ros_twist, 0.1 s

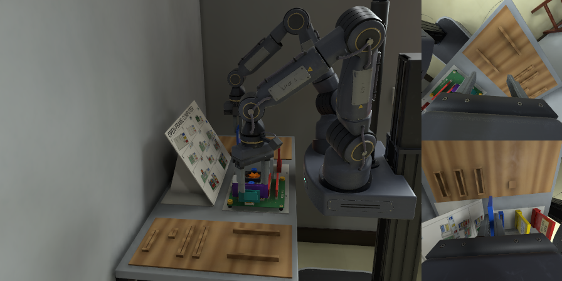R 440 -242 135, 0 0 -100, -100 2 0, 8. L 335 332 175, 0 0 -100, 75 67 0, 70. Base. Camera 257 1326 679, 18 -92 -35, -98 -17 -5

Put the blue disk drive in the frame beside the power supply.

right_twist: {linear: {x: -0.074, y: 0.185, z: 0.039}, angular: {x: 0.00, y: 0.00, z: 0.00}}
right_gripper: {position: 0.000}
left_twist: {linear: {x: 0.000, y: 0.000, z: 0.000}, angular: {x: 0.00, y: 0.00, z: 0.00}}
left_gripper: {position: 0.070}
cmd_vel: {linear: {x: 0.000, y: 0.000}, angular: {z: 0.00}}
